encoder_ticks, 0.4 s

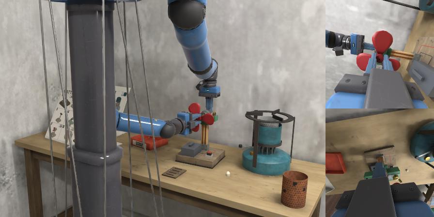R joints -18 52 36 -1 -88 16, 674 -24 223, 0 -2 -100, 5 -100 2, 0. L joints -42 -3 79 -110 -37 25, 538 -28 213, 99 -13 1, 1 -2 -100, 22. Torso joints 845. Base. Camera -949 -783 666, 82 52 -24, 54 -84 0
1840,2641,2455,2034,1048,2225,0,1569,2018,2943,795,1628,2335,22,845,0,0,2048

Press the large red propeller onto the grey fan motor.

1839,2640,2456,2034,1047,2225,0,1577,2025,2937,790,1635,2338,13,845,0,0,2048
